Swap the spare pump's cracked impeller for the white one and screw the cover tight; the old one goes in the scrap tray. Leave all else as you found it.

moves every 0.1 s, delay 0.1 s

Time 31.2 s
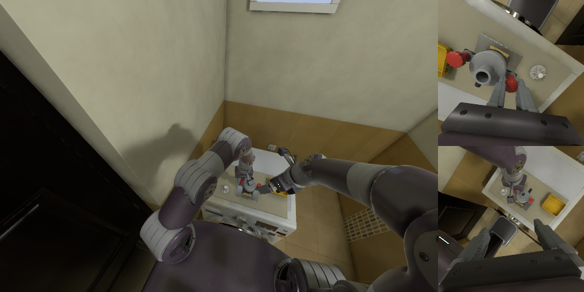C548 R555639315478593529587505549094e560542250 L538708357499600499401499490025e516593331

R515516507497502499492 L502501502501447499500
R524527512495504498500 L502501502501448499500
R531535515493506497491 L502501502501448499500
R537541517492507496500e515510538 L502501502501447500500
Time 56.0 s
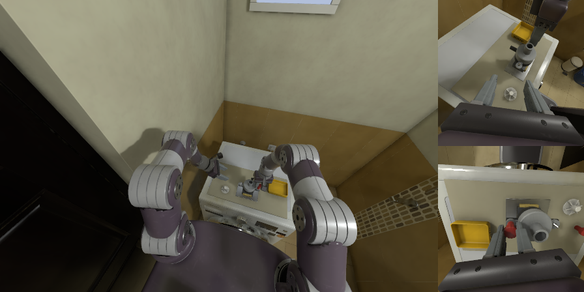C548 R564708348499600499400499497024e564593315 L515694361569572506509500400057e474592329

R501502502500444500500
R501502502501443500500
R501502502501443500500
R501502502501444500500
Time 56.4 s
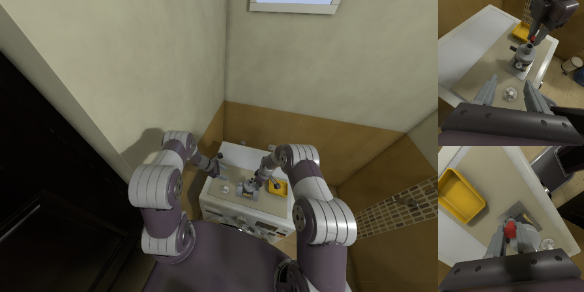C548 R564708348499600499435499424024e563593315 L515694361569572506509500400057e474592329

R501502502501444500500
R502502502501443500500
R502502502501443500500
R501502502501444500500
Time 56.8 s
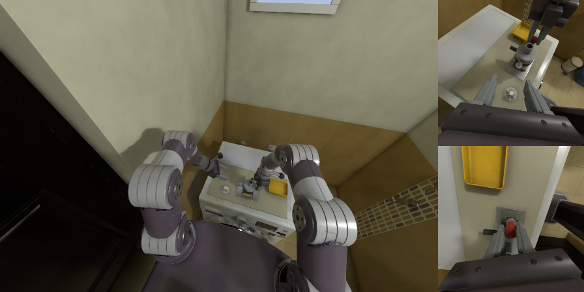C548 R564708348500600498513498401024e564593315 L515694361569572506509500400057e474592329

R501502502501444501500
R501502502501444501500
R501502502501443501500
R501501502500456500500
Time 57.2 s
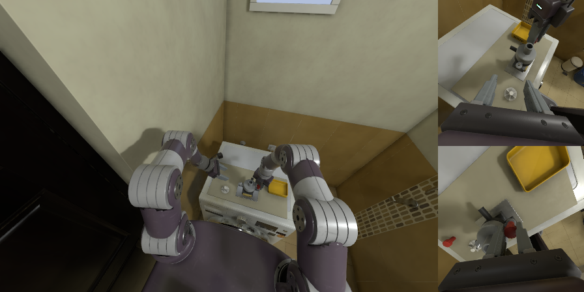C548 R564708348500600499582500443024e563593315 L515694361569572506509500400057e474592329

R501498502500478500500
R501497502
hold
hold
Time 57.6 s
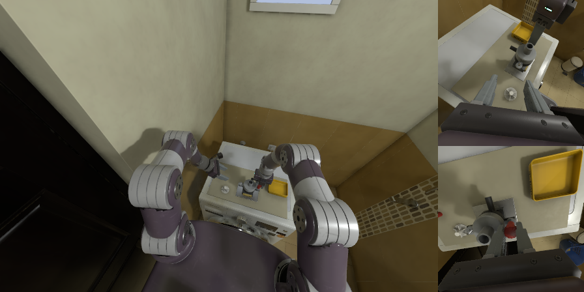C548 R564707348500600499595500470024e563592314 L515694361569572506509500400057e474592329

R502501501
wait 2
R501502502
R501496502500502500500 L505502500
R501487502500507500500 L513503498
